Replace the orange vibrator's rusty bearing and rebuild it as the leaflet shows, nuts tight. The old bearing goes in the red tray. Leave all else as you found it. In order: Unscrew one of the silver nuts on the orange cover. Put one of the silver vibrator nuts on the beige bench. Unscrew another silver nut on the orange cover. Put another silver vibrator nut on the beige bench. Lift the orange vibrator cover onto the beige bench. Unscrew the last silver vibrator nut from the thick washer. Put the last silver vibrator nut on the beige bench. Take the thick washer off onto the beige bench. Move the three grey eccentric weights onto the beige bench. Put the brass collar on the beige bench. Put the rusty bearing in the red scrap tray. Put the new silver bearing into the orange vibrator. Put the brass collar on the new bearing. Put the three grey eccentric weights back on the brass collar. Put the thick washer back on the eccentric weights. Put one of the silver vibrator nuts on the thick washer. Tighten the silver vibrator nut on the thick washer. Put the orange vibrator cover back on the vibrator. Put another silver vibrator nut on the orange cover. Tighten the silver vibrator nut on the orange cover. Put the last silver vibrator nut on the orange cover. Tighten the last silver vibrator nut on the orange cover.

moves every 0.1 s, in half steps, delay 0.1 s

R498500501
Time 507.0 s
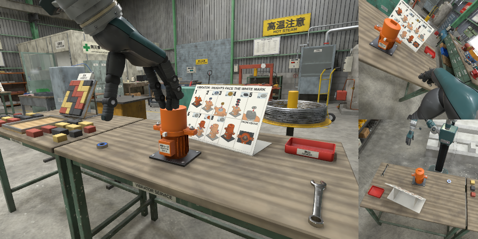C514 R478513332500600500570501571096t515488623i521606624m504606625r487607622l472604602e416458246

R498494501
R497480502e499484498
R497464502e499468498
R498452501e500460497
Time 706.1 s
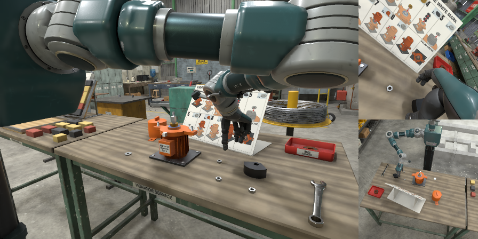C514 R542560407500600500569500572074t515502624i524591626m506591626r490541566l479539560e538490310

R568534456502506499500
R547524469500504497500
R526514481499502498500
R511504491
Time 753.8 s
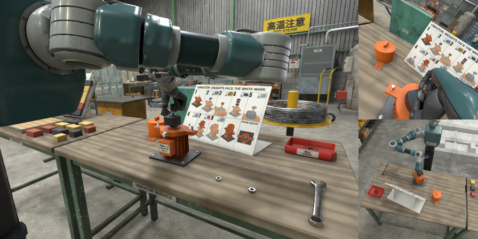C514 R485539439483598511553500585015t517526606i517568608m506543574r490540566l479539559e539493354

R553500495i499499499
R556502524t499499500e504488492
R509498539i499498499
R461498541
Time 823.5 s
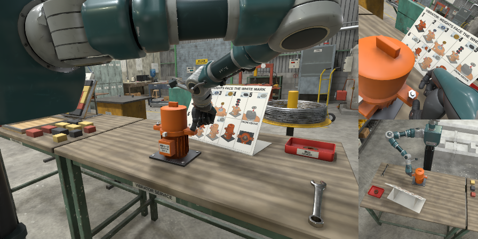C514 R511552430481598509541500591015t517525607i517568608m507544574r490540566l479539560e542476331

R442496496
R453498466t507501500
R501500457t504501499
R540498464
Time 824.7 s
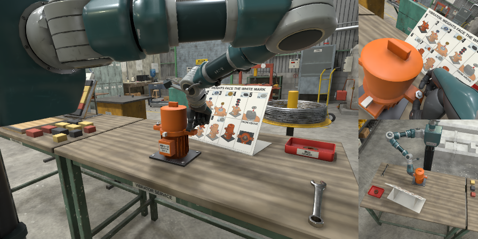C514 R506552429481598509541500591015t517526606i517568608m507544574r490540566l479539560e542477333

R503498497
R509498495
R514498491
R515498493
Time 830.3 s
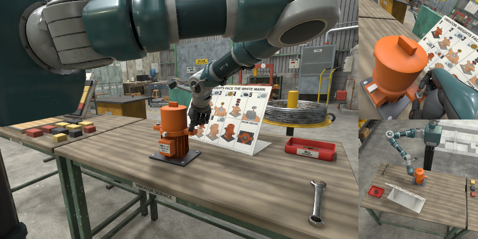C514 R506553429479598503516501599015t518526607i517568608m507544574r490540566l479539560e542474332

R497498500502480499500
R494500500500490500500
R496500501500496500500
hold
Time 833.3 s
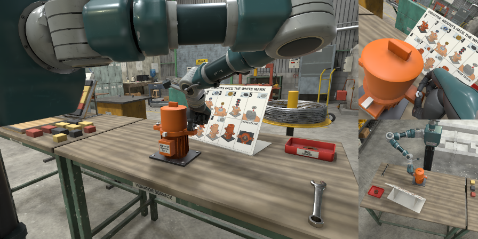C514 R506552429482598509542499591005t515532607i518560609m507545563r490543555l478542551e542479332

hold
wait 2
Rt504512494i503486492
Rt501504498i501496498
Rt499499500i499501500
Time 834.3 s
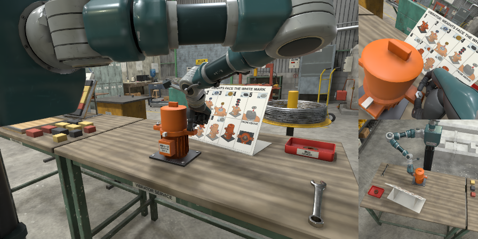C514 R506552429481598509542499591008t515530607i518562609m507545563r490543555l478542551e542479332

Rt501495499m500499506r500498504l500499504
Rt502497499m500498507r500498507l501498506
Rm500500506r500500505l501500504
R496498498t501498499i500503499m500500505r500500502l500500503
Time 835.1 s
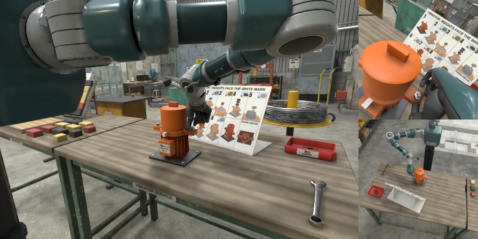C514 R506550429481598509543500590027t516518608i516577609m507543573r490541563l478540558e542478331

R514430467499516496500t499496503i500504503
R521432451498524494500r500499501
R525436443495530494500t500499500r500499501l500499501
R526442441495532494500t501500500
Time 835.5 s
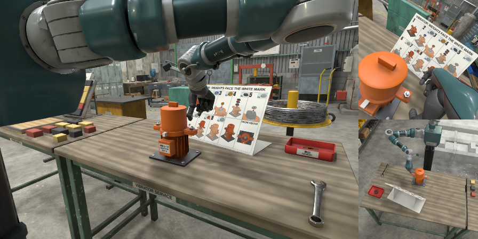C514 R510537422485598510553500585039t514509615i515584616m507543574r490541565l479540559e541475323

R528444443495532494500
R529446442493532495500
R528450443495528497500
R523456449495522497500
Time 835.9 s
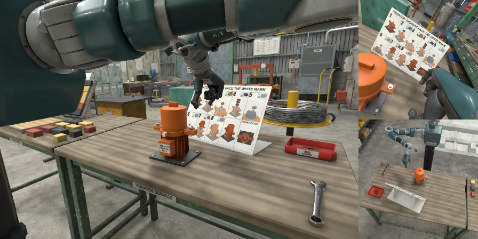C514 R517525410491599510571500570039t515509615i515585616m507543574r490540566l478539560e539474312

R516468463496514498500
R509478479497508500500
R502490490
R500496497499500498500
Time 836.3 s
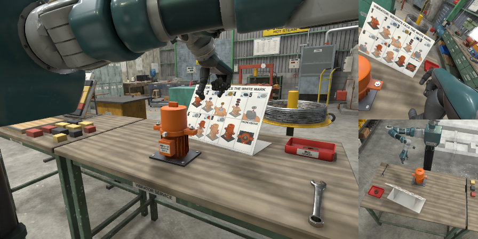C514 R521518402493599508579500561039t515509615i515585616m507543574r490540566l478539560e536474305

hold
hold
hold
hold
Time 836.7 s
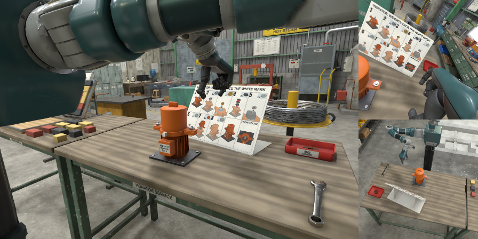C514 R521517401493599508579500561039t515509615i515585616m507543574r490540566l478539560e536474305

hold
hold
hold
hold
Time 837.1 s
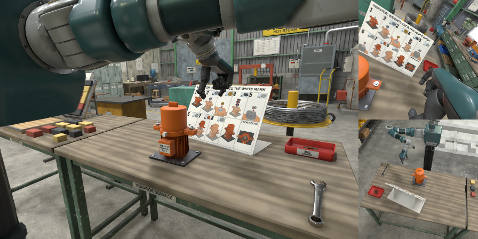C514 R521517401493599508579500561039t515509615i515585616m507543574r490540566l478539560e536474305

done
